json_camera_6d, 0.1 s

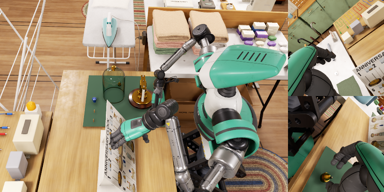R 93 84 1674, -8 68 73, 5 74 -68, 34, tips 15 22 124, 23 71 125, 6 71 125, -10 40 66, -21 39 60. L -48 158 1001, -8 67 73, 100 2 8, 96, tips 15 12 123, 21 -106 124, 4 -106 125, -13 -107 122, -28 -104 102. Base. Camera 1336, 7 -68 -73
{"right": {"position": [0.093, 0.084, 1.674], "rotation": [0.996, 0.016, 0.093, 0.052, 0.736, -0.675], "gripper": 0.034, "thumb": [0.015, 0.022, 0.124], "index": [0.023, 0.071, 0.125], "middle": [0.006, 0.071, 0.125], "ring": [-0.010, 0.040, 0.066], "little": [-0.021, 0.039, 0.060]}, "left": {"position": [-0.048, 0.158, 1.001], "rotation": [-0.042, -0.738, 0.673, 0.996, 0.020, 0.085], "gripper": 0.096, "thumb": [0.015, 0.012, 0.123], "index": [0.021, -0.106, 0.124], "middle": [0.004, -0.106, 0.125], "ring": [-0.013, -0.107, 0.122], "little": [-0.028, -0.104, 0.102]}, "base": [0.000, 0.000, 0.000]}

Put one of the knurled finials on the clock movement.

{"right": {"position": [0.092, 0.097, 1.693], "rotation": [0.996, 0.016, 0.092, 0.050, 0.736, -0.675], "gripper": 0.031, "thumb": [0.015, 0.024, 0.124], "index": [0.023, 0.068, 0.125], "middle": [0.006, 0.068, 0.125], "ring": [-0.010, 0.040, 0.067], "little": [-0.021, 0.040, 0.059]}, "left": {"position": [-0.048, 0.157, 1.001], "rotation": [-0.042, -0.738, 0.673, 0.996, 0.020, 0.085], "gripper": 0.096, "thumb": [0.015, 0.012, 0.123], "index": [0.021, -0.106, 0.124], "middle": [0.004, -0.106, 0.125], "ring": [-0.013, -0.107, 0.122], "little": [-0.028, -0.104, 0.102]}, "base": [0.000, 0.000, 0.000]}
